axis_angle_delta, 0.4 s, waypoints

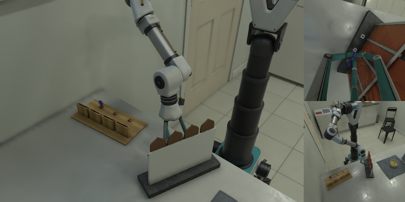R 532 -117 856, 12 22 -97, 48 84 25, 2, tips 0 -11 199, 4 4 199, -5 4 199. Base. Camera 1206 256 1682, -65 -46 -61, -57 82 -1

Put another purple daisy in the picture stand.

position: 0.6 2.0 -1.2; rotation: 0.20 -0.28 0.94 1.6; gripper: 0.0; thumb: 0.0 1.1 -0.4; index: -1.2 -0.8 -0.6; middle: 1.2 -0.7 -0.6
base: 0.0 0.0 0.0
